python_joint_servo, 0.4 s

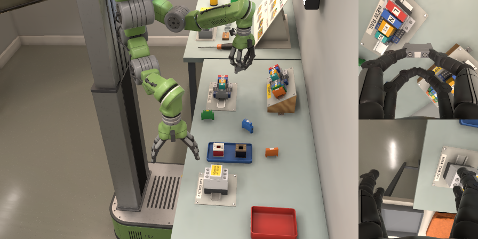R joints 62 -40 87 65 120 147 48, 240 -493 145, 0 0 -100, 98 19 0, 126, tips 18 -74 147, 18 74 147, -18 74 147, -18 -74 147. L joints -16 -29 87 54 57 -144 -68, 445 92 152, 1 -1 -100, 78 63 0, 31, tips 19 22 146, 18 -25 146, -18 -6 145, -18 3 145. Torso joints 795. Base. Camera 487 -1551 1142, -16 77 -62, 99 15 -7
right.servo_j([1.075, -0.698, 1.524, 1.134, 2.098, 2.574, 0.833])
right.gripper.move(0.126)
right.move_thumb(0.018, -0.074, 0.147)
right.move_index(0.018, 0.074, 0.147)
right.move_middle(-0.018, 0.074, 0.147)
right.move_ring(-0.018, -0.074, 0.147)
left.servo_j([-0.278, -0.511, 1.521, 0.935, 1.003, -2.517, -1.187])
left.gripper.move(0.031)
left.move_thumb(0.019, 0.022, 0.146)
left.move_index(0.018, -0.025, 0.146)
left.move_middle(-0.018, -0.006, 0.145)
left.move_ring(-0.018, 0.003, 0.145)
torso.move(0.795)
base.move(0.000, 0.000, 0.000)

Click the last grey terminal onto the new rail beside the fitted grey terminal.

right.servo_j([1.074, -0.714, 1.561, 1.110, 2.105, 2.567, 0.840])
left.servo_j([-0.563, -0.635, 1.441, 1.131, 1.034, -2.536, -1.452])
left.gripper.move(0.016)
left.move_thumb(0.019, -0.007, 0.131)
left.move_index(0.018, 0.018, 0.124)
left.move_middle(-0.018, 0.033, 0.116)
left.move_ring(-0.018, -0.035, 0.115)
torso.move(0.791)
